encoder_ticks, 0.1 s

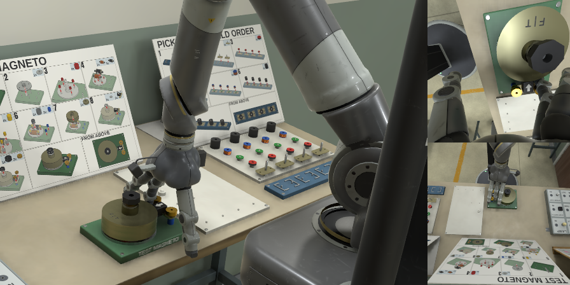R joints -29 33 -33 128 32 31 -30, 481 -1 44, 3 -1 -100, 98 -22 3, 152, tips 0 -93 176, 30 125 157, 0 89 178, -30 124 157. Torso joints 788. Camera -412 871 778, 62 -68 -40, -70 -71 11
1715,2426,1678,3505,2412,2400,1702,152,0,-93,176,30,125,157,0,89,178,-30,124,157,788

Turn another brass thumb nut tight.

1738,2432,1681,3493,2410,2405,1687,152,0,-92,176,30,125,157,0,90,178,-30,124,158,788
